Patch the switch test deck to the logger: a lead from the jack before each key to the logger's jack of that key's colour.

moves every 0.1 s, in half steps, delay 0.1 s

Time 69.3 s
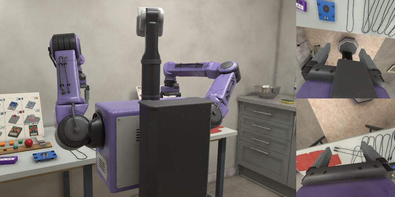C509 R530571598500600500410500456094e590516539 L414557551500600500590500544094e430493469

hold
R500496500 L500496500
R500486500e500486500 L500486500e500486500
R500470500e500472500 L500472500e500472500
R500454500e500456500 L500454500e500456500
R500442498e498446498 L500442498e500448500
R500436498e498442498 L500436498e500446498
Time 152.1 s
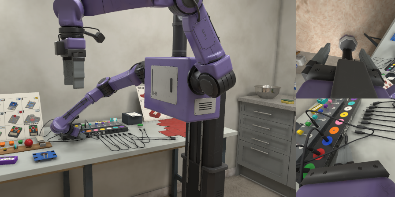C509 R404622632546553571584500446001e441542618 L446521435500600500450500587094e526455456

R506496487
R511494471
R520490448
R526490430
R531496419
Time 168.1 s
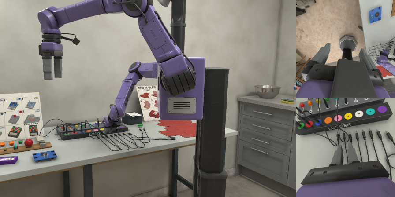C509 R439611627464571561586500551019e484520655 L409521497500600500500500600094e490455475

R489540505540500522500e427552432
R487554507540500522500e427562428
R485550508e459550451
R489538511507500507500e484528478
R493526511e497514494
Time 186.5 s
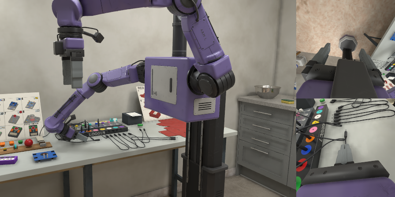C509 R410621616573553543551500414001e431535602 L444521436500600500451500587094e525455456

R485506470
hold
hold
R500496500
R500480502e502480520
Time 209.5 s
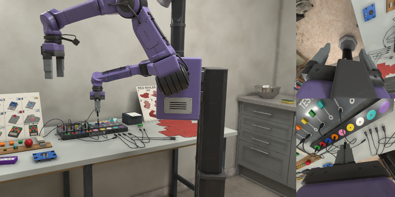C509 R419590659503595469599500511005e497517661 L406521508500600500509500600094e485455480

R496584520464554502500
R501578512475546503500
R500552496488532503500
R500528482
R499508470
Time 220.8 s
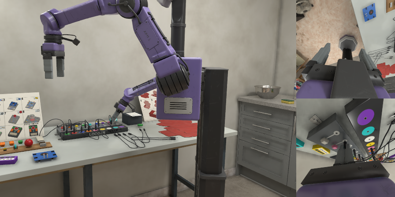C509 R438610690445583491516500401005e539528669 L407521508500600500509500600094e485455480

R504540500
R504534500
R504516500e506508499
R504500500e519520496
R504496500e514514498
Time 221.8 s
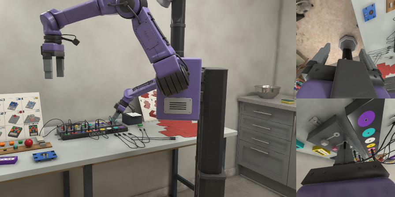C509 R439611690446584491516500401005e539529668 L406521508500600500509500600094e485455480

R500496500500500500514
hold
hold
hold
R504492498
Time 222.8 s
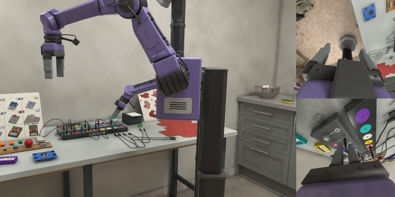C509 R441603690449585491516500401019e544531667 L406521509500600500509500600094e485455480

R490398499510502447500
R478422496510500445500
R478450496507500451500
R484472496506500462500
R492488499505500476500
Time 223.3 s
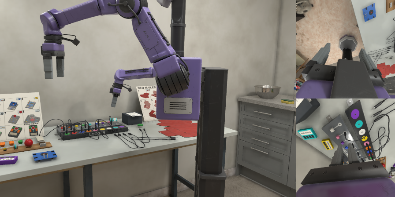C509 R440584690480598497516500401019e531520670 L406521508500600500509500600094e485455480

hold
R502500500500500496500
hold
hold
hold
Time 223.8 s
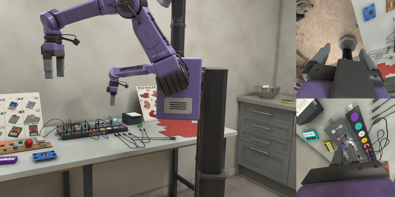C509 R439583690490600499516500401019e524516669 L406521508500600500509500600094e485455480

R511504469500494498500
R525510434500488496500
R542518392500482496500
R555524365500482496500
R561528348500484496500
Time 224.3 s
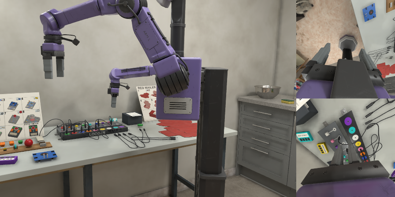C509 R443585679492600498522500403019e529518670 L406521508500600500509500600094e485455480

R564530340500488496500
R564532338500488496500
R564532338500488496500
R564534340500488496500
R564534340498490496500
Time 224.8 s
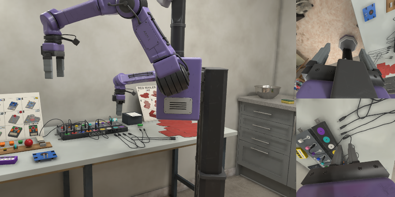C509 R456591646495600499532501405019e539525669 L406521508500600500509500600094e485455480

R564538340498490496500
R564538340498488496500
R564542340500488496500
R564544342500488496500
R560546354500488496500
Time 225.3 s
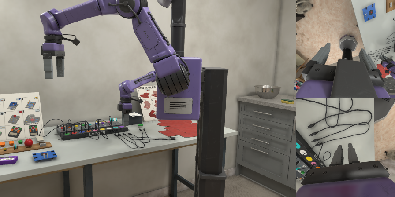C509 R469599613497600500539501408019e530521670 L407521508500600500509500600094e485455480

R552544373498486496500
R541538404498488496500
R527528435498490496500
R516518466
hold
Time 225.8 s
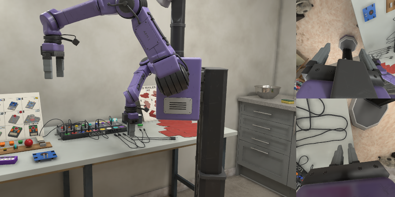C509 R478607591500600501546501411019e500512662 L406521508500600500509500600094e485455480

hold
R500500498
hold
hold
R508526505500504500506
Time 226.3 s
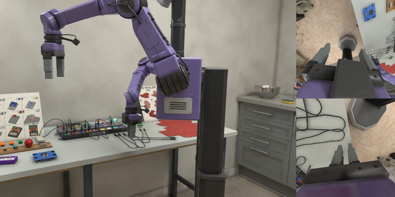C509 R478608590500600500547500412019e498512661 L406521508500600500509500600094e485455480

R517550512500508500500e502530502
R526572517500512500500e503540506
R526574519500514500500e504544504
R519564512
R509552507
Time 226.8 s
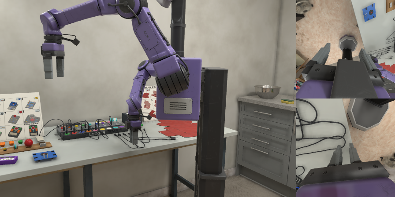C509 R482619593500600500541500409025e498517661 L406521508500600500509500600094e485456480

R504534500
R500522500
R500512498
hold
hold
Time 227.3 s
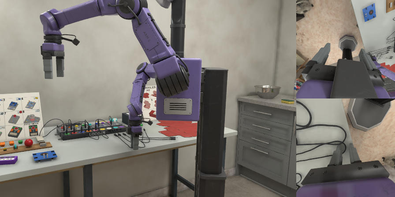C509 R483625593500600500540500408025e495521660 L406521508500600500509500600094e485456480

R500500500500500500475
hold
hold
hold
R500500498
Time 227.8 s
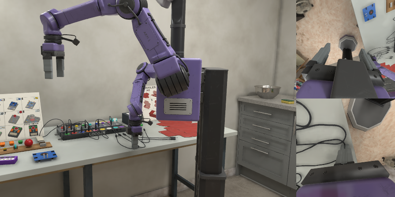C509 R483625593500600500540500408002e495521660 L406521508500600500509500600094e485456480

R501498490
R503496476
R505492458
R506492444
R507494434
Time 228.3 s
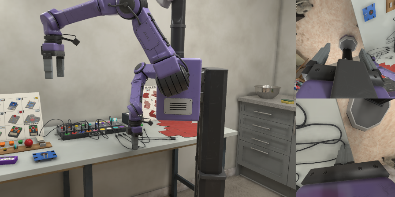C509 R483625589500600500540500408002e492521658 L406521508500600500509500600094e485456480

R507498432e441518451
R507498438
R506500448
R504500466
R502500480498500500517
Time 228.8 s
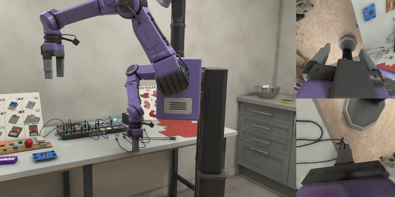C509 R484624576500600501540500408002e480524648 L406521508500600500509500600094e485455480

hold
hold
hold
hold
hold
R498478504502498500500
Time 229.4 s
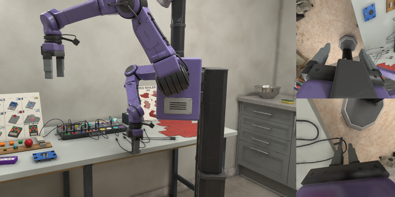C509 R484624575500600500540500408019e478525646 L406521508500600500509500600094e485455480

R493456511502490496500
R483438524509468487500e507444509 Le498500500
R474434539517444474500e500436500
R462440554524428468500e491436487
R454448567530420467500e486444480
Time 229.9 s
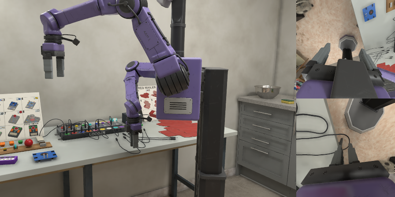C509 R482616578506600505553501415019e479517647 L407521508500600500509500600094e485455480

R447462579534418469500e481454474
R442472586537418472500e477468469
R440484592541418476500e474476465
R438492592544418483500e472490461
R440504588545418489500
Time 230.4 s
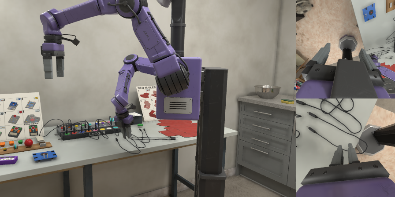C509 R472608594516593534591500458019e476508643 L406521508500600500509500600094e485455480

R445510578545418495500
R457516564542424499500e470512459
R467520549538432502500e472518461
R478518532530448503500e476518465
R486514519520464504500e483516472
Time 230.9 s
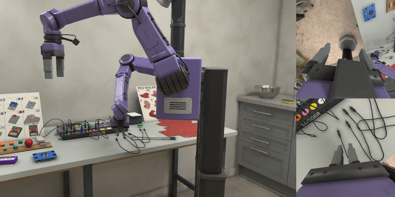C509 R461610609492577563599500512019e470509635 L406521508500600500509500600094e485455480

R495506508512480503500e490508485
R498504502
hold
hold
hold
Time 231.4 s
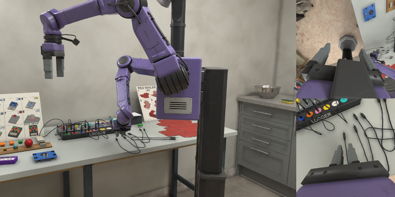C509 R459612612480571568596500529019e468511632 L406521508500600500509500600094e485455480

R494508517512500503500
R486516535523502507500
R481524548533502510500
R480526550535502510500
R483532546525500509500e485540472
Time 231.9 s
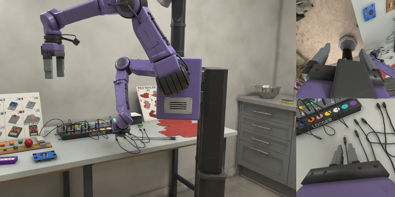C509 R457614617478561576596500528019e465513627 L406521508500600500509500600094e485455480

R485538543e498540496
R490538533e505534511
R493532525e505524511
R496518514e505514511
Re502508502
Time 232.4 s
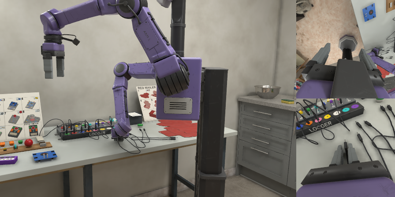C509 R455621625476553581596500528019e464521624 L406521509500600500509500600094e485455480

hold
R500500500
hold
R500500500500500500481
R500500500
